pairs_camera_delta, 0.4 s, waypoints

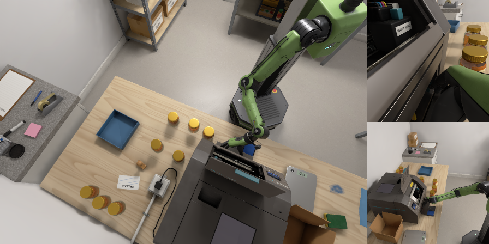R 277 192 1107, -10 81 57, -94 -26 21, 96, tips 15 -13 123, 20 106 124, 4 106 125, -13 107 122. Base. Camera 1172, -2 -35 -94

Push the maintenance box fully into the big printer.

position x=+13 y=-28 z=-1 rotation rx=-0.2 ry=-0.4 rz=+0.0 thumb thumb_x=+0 thumb_y=+0 thumb_z=+0 index index_x=+2 index_y=+1 index_z=+0 middle middle_x=+0 middle_y=+0 middle_z=+0 ring ring_x=+0 ring_y=+0 ring_z=+0 | base forward=+0 left=+0 turn_left=+0.0
